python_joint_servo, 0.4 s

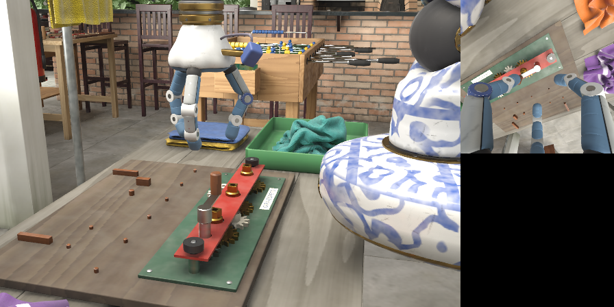R joints -23 12 1 123 0 45 -8, 388 145 218, 0 0 -100, 84 54 0, 64, tips 0 -40 147, 35 20 147, -35 20 146. Torso joints 569. Base. Camera 170 784 397, 26 -92 -30, -96 -27 0
arm.servo_j([-0.394, 0.205, 0.023, 2.147, -0.004, 0.792, -0.146])
arm.gripper.move(0.064)
arm.move_thumb(0.000, -0.040, 0.147)
arm.move_index(0.035, 0.020, 0.147)
arm.move_middle(-0.035, 0.020, 0.146)
torso.move(0.569)
base.move(0.000, 0.000, 0.000)

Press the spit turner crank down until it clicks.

finish()
